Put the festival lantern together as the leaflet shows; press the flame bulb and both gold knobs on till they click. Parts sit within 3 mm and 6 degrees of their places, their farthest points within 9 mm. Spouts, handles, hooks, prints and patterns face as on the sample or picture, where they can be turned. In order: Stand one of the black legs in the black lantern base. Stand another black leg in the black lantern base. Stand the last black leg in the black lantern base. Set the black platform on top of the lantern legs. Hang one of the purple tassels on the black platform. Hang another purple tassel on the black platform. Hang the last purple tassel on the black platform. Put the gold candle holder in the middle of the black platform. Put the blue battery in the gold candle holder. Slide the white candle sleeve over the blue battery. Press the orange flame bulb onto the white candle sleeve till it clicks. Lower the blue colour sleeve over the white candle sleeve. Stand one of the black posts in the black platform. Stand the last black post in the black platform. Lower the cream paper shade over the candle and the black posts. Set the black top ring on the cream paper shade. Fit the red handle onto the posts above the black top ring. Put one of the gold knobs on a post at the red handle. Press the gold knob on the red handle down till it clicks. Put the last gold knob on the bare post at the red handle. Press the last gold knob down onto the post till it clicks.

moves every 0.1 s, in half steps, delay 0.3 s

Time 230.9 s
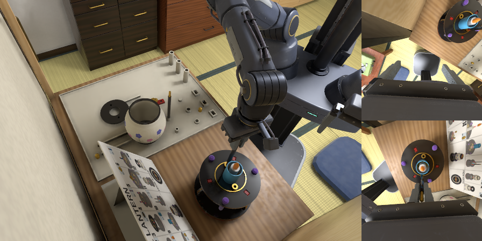C554 R547652336500600501408500460011e533586412 L609633331500600500416500555110e676551367

hold
hold
R503514504
R503522504
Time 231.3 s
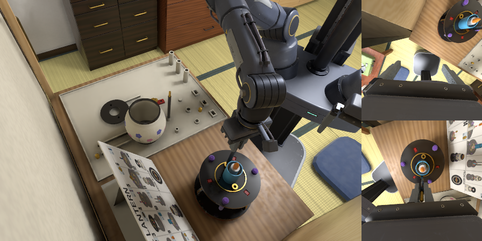C554 R547654335500600500408500460011e533586412 L609633331500600500416500555110e676551367

R503530504
R501534504
R501534506
R501530506
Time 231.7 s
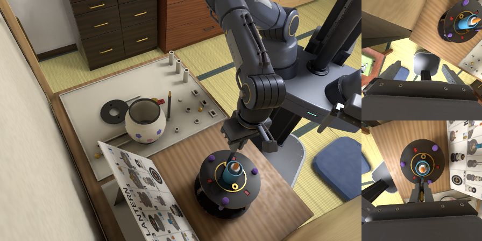C554 R547655336500600500408500460011e533586412 L609633331500600500416500555110e675551367

R501530506
R501528504502500500500
R501520504
R501512504
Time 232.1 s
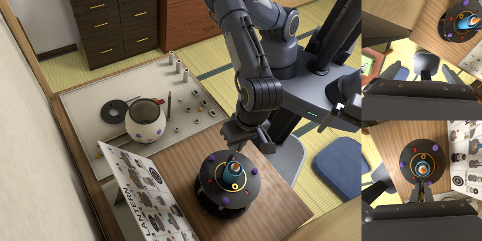C554 R547657336500600499408499460011e532587412 L610632331500600500416500555110e675551367

R501506504
R501502504e495508497
R501500504
hold
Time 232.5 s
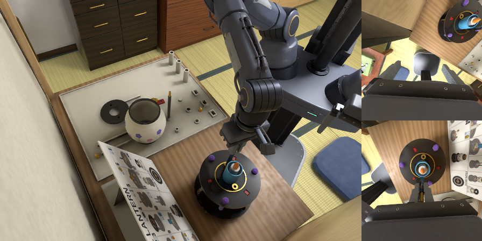C554 R547658336500600500408500461011e532587412 L609633330500600500416500555110e675552366

hold
R503500504502500500510
R501500504502500500509
hold
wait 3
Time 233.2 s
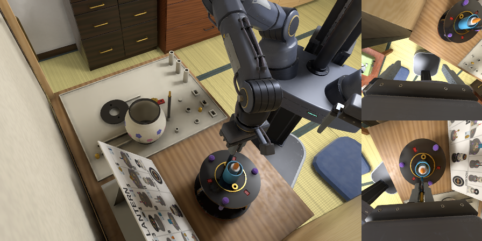C554 R547658336500600500408500461011e532588412 L609633331500600500416500555110e676551367

R502498500
hold
hold
hold
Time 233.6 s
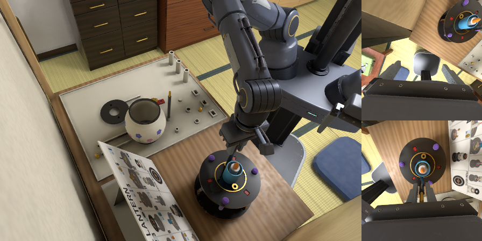C554 R547658336500600500408500461020e532588412 L609633331500600500416500555110e676551367

R502482502
R502460502
R502434502
R499420504500502500500
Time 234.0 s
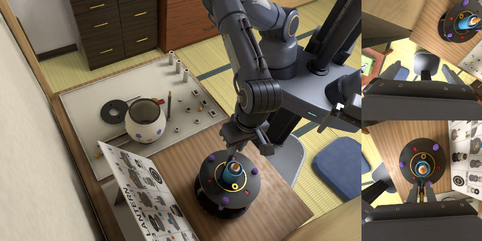C554 R547658336500600501408500460020e532588412 L609633331500600500416500555110e676551367

R487418520500508500500
R474434539500514500500
R456474562500518500500e484480561
R442514580500520500510e474488577
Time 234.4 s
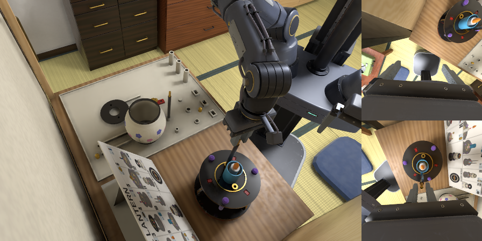C554 R546642337500600500407500463020e535581415 L609633330500600500416500555110e676551367

R434534590500520500500e478488585
R436534590500518500500e485486583
R438532589500518500500e491486581
R434534592500520500500e497488578
